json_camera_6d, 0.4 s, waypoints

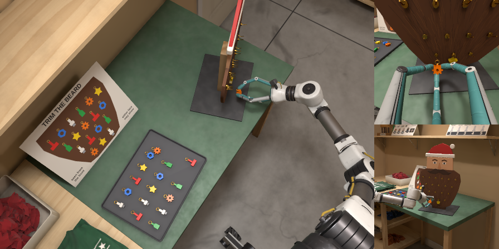R 222 -131 1487, -83 -5 55, 49 -54 69, 21, tips 0 -15 199, 15 10 199, -15 9 199. Base. Camera 1415, -3 -38 -93
{"arm": {"position": [0.222, -0.131, 1.487], "rotation": [-0.258, -0.842, -0.474, 0.489, -0.537, 0.688], "gripper": 0.021, "thumb": [0.000, -0.015, 0.199], "index": [0.015, 0.010, 0.199], "middle": [-0.015, 0.009, 0.199]}, "base": [0.000, 0.000, 0.000]}

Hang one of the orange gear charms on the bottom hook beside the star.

{"arm": {"position": [0.204, -0.135, 1.491], "rotation": [-0.258, -0.842, -0.474, 0.489, -0.537, 0.688], "gripper": 0.006, "thumb": [0.000, -0.006, 0.196], "index": [0.001, 0.002, 0.194], "middle": [-0.002, 0.002, 0.195]}, "base": [0.000, 0.000, 0.000]}
